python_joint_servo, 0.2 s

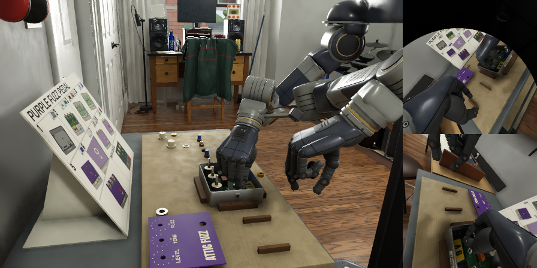R joints 15 45 -65 95 36 -71 10, 469 71 46, 4 4 -100, 64 77 6, 0, tips 16 38 124, 16 54 125, 7 45 63, -10 43 56, -22 42 51. L joints -43 68 82 128 -35 -115 -89, 396 226 131, 2 -1 -100, -91 41 -3, 12, tips 15 -28 125, 15 -66 126, 6 -44 74, -10 -40 66, -21 -39 60. Torso joints 486. Base. Camera 669 680 405, -17 -93 -34, -99 17 1
right.servo_j([0.260, 0.782, -1.138, 1.655, 0.629, -1.240, 0.173])
right.gripper.move(0.000)
right.move_thumb(0.016, 0.038, 0.124)
right.move_index(0.016, 0.054, 0.125)
right.move_middle(0.007, 0.045, 0.063)
right.move_ring(-0.010, 0.043, 0.056)
right.move_little(-0.022, 0.042, 0.051)
left.servo_j([-0.743, 1.182, 1.425, 2.237, -0.615, -2.013, -1.561])
left.gripper.move(0.012)
left.move_thumb(0.015, -0.028, 0.125)
left.move_index(0.015, -0.066, 0.126)
left.move_middle(0.006, -0.044, 0.074)
left.move_ring(-0.010, -0.040, 0.066)
left.move_little(-0.021, -0.039, 0.060)
torso.move(0.486)
base.move(0.000, 0.000, 0.000)

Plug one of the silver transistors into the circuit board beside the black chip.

right.servo_j([0.261, 0.781, -1.139, 1.653, 0.629, -1.238, 0.171])
right.move_thumb(0.016, 0.035, 0.124)
right.move_index(0.016, 0.056, 0.126)
left.move_thumb(0.015, -0.027, 0.125)
left.move_little(-0.021, -0.039, 0.059)
